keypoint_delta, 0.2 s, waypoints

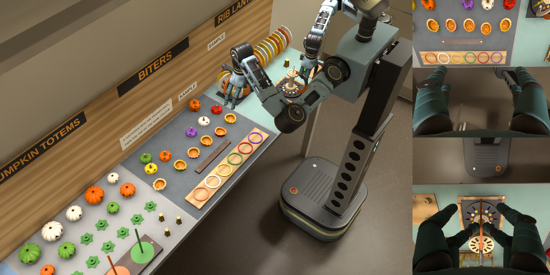R 485 1373 1607, 1 100 0, -63 1 -77, 66, tips 19 -48 133, 19 34 135, -19 10 129, -19 -11 129. L 118 1174 1262, 0 100 0, 64 0 76, 112, tips 19 66 131, 19 -66 131, -19 -66 131, -19 66 131. Base. Camera 1514, -1 75 66, 100 2 0

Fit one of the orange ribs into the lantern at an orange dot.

R500500500504500505496500495t500497499i500504500m500502500r500498500 B500500500
